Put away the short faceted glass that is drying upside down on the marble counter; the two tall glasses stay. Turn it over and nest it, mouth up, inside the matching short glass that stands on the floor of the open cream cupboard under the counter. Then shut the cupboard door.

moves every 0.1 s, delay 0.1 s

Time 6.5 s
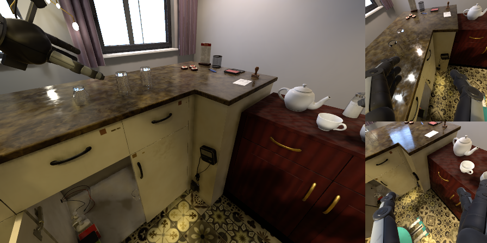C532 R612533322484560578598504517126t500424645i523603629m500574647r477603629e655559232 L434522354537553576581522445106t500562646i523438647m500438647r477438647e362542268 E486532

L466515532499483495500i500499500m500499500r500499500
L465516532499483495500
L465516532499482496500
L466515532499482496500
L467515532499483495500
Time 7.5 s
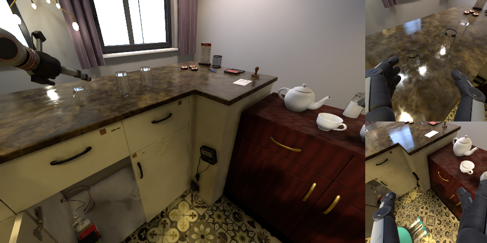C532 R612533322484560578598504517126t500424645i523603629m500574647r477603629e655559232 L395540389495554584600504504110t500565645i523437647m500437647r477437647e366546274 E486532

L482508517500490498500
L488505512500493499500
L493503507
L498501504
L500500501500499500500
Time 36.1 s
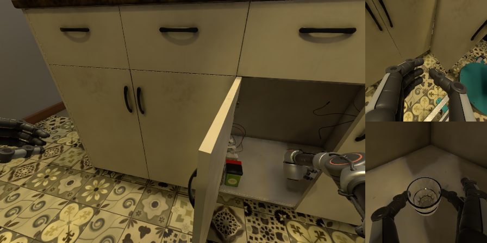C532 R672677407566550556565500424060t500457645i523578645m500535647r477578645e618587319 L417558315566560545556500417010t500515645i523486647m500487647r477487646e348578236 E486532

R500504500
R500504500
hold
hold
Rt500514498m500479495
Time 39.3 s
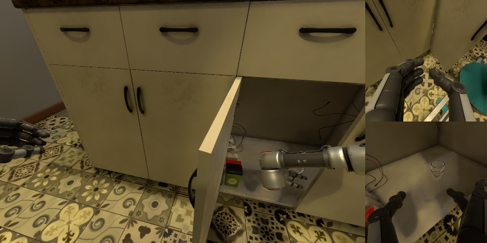C532 R622655381561550562571500430087t500447645i523600631m500551647r477602630e633565311 L417558315566560545556500417010t500515645i523486647m500487647r477487646e348578236 E486532

R467496460500497499500
R468496460499497500500e497501503
R470496462499497501500e494500506
R480497467498497502500
R491500475496498503500
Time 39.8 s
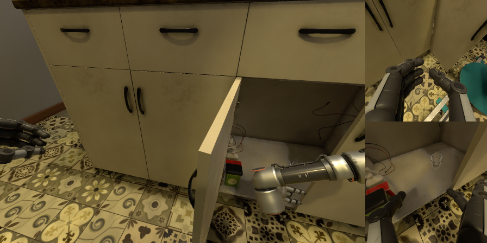C532 R606652360556551565576500435087t500447645i523600631m500551647r477602630e634566310 L417558315566560545556500417010t500515645i523486647m500487647r477487646e348578236 E486532

R504501488495499503500
R512502499496500503500
R510502502498500502500
R503501501499500501500
hold
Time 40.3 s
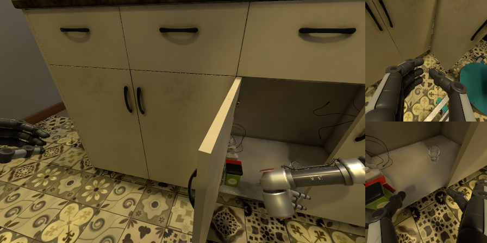C532 R608653356553557563577500436087t500447645i523600631m500551647r477602630e638564304 L417558315566560545556500417010t500515645i523486647m500487647r477487646e348578236 E486532

hold
B500499499
B498496491
B494489477
Li500501500 B490481461
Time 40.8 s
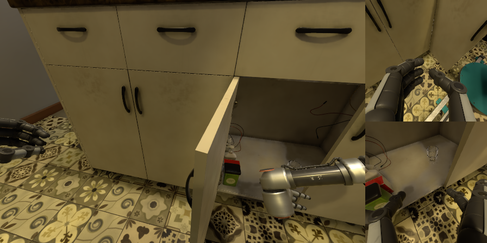C532 R608653356553557562576500435087t500447645i523600631m500551647r477602630e637564306 L417558315566560545556500417010t500515645i523486647m500487647r477487646e348578235 E486532

B486474448
B485468438
B486464432
B487463431
B490465434
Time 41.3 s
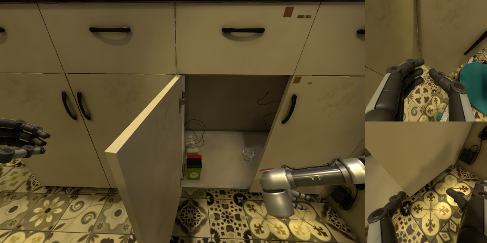C532 R608653356553557562576500436087t500447645i523600631m500551647r477602630e634564308 L417558315566560544556500417010t500515645i523487647m500487647r477487646e345578232 E486532

B493469441
B495474451
B497481465
B499490481
hold
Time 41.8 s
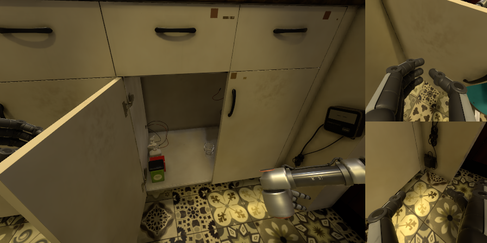C532 R607653356553558563577500436087t500447645i523600631m500551647r477602630e637564305 L417558315566561544556500417010t500515645i523487647m500487647r477487646e347578235 E486532

hold
hold
hold
hold
hold
L510500500
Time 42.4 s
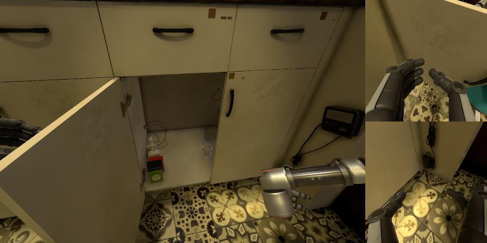C532 R608653356553557563576500436087t500447645i523600631m500551647r477602630e639564304 L417558315566560545556500417010t500515645i523487647m500487647r477487646e348578236 E486532

L521500500
L530499501
L535499501
L534500500500499499500
L530501499500498499500
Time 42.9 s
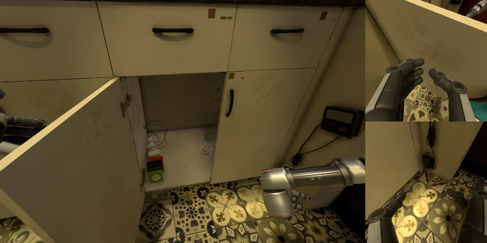C532 R608653356553557562576500435087t500447645i523600631m500551647r477602630e638564304 L431558316566560545556500417010t500515645i523487647m500487647r477487646e350579244 E486532

L529502497500497500500
L531503496500497500500
L536504496501495499500
L539504498501494499500t500503501
L542503500501494499500
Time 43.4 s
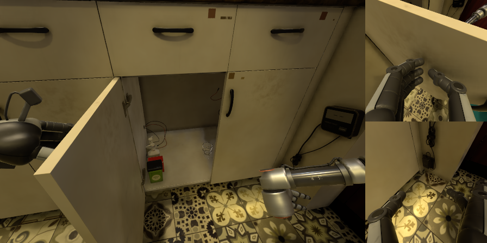C532 R608653356553557562576500435087t500447645i523600631m500551647r477602630e639564304 L449559314563559550562500422009t500513644i523487647m500487647r477487646e354577254 E486532

L543503504500493499500t500502501
L543502509500492499500
L542501513501492499500t500499500
L541501517501492500500t500499500
L539501520501492500500
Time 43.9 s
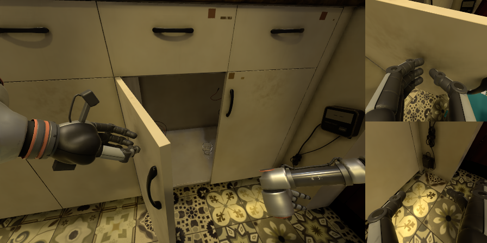C532 R608653356553557562576500435087t500447645i523600631m500551647r477602630e639564304 L472561319556558559572500431011t500515645i523487647m500487647r477487646e367571276 E486532

L537500524501492499500
L535500527501492499500
L533501530501492499500
L531500532501492499500
L528500535501492500500
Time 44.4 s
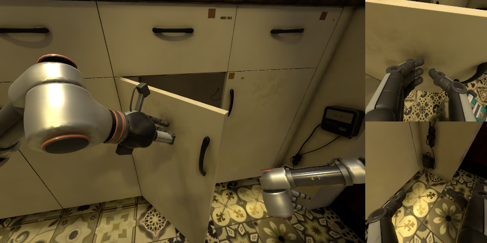C532 R608653356553557562576500435087t500447645i523600631m500551647r477602630e639564304 L491561334548557567582499442010t500514645i523487647m500487647r477487646e387565294 E486532

L525500537502491500500
L522501539502491500500
L520500540501492499500
L517500541501492499500i500499500
L513501542501492500500
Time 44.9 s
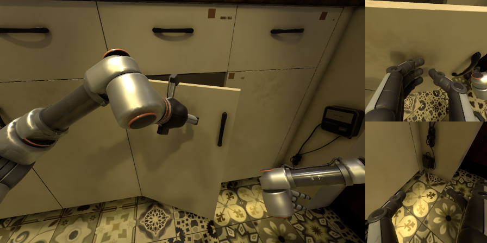C532 R608653356553557562576500435087t500447645i523600631m500551647r477602630e639564304 L504561355537555574590500456010t500514645i523488647m500487647r477487646e404561303 E486532

L509501540501492500500
L506500537502493499500
L503500533502494499500
L501501529501495500500
L500501524501496500500
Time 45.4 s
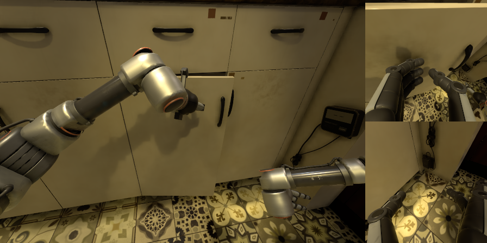C532 R608653356553557562576500435087t500447645i523600631m500551647r477602630e639564304 L508561374527554580595500467010t500514645i523487646m500487647r477487646e416558307 E486532

L500501519501497500500
L499500515500497500500e508503501
L500500510500498500500e506504500
L500500505e502500500
L499500502
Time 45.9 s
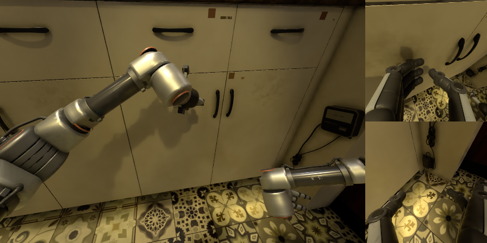C532 R608653356553557562576500436087t500447645i523600631m500551647r477602630e639564304 L508561383524554581596500472010t500514645i523487646m500487647r477487646e421558308 E486532

hold
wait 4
L499500500
hold
hold
hold
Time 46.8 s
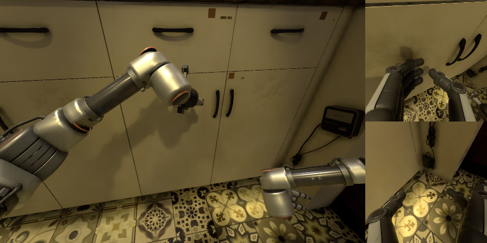C532 R608653356553557563576500436087t500447645i523600631m500551647r477602630e639564304 L508561383523553581596500472010t500514645i523487646m500487647r477487646e421558308 E486532

L498497490t500506500i500495500m500495500r500494500
L495494478t500511500i500489500m500489500r500489500
L492490465t500516500i500484500m500484500r500484500
L490488456t500519500i500482500m500482500r500482500
L489487452t500520500i500481500m500481500r500481500
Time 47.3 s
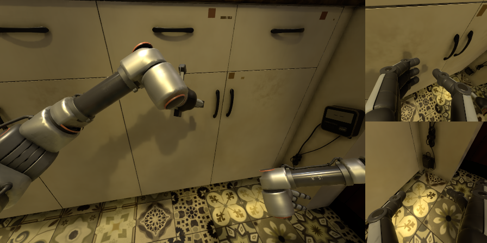C532 R608653356553557563576500436087t500447645i523600631m500551647r477602630e639564304 L505558371524553581596500472032t500525645i523475647m500475647r477476646e417557307 E486532

L489488453t500520500i500481500m500481500r500481500e486493496
L491489458t500516500i500485500m500485500r500484500e490494497
L493491465r500490500
L495493474
L496495482
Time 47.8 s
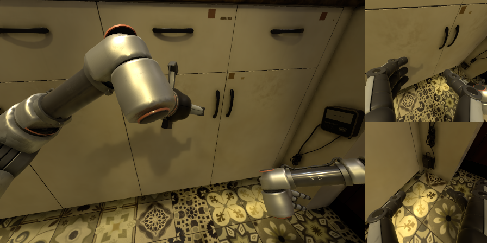C532 R608653356553557563576500436087t500447645i523600631m500551647r477602630e639564304 L501552349524553581596500472077t500547645i523453647m500453647r477453647e410553305 E486532

L498498490
L499499497
hold
L500500500
hold
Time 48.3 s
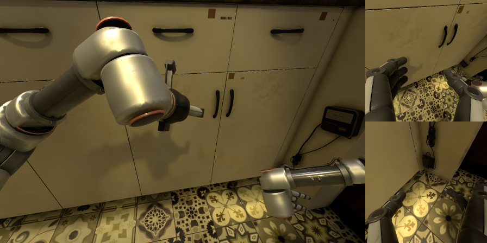C532 R608653356553557563576500436087t500447645i523600631m500551647r477602630e639564304 L500551346523553581596500472079t500549645i523453647m500452647r477452647e409551304 E486532

hold
hold
hold
hold
hold
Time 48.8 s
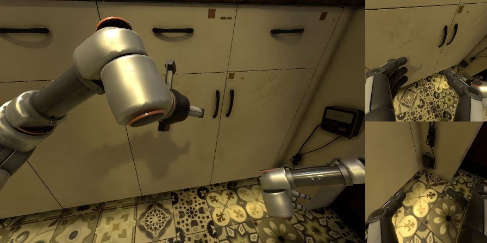C532 R608653356553557563576500436087t500447645i523600631m500551647r477602630e639564304 L500551346523553581596500472079t500549645i523453647m500452647r477452647e409551304 E486532

hold
hold
hold
hold
hold
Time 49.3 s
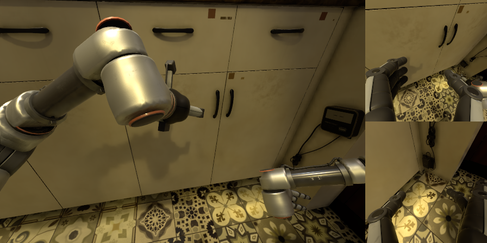C532 R608653356553557563576500436087t500447645i523600631m500551647r477602630e639564304 L500551346523553581596500472079t500549645i523453647m500452647r477452647e409551304 E486532

done
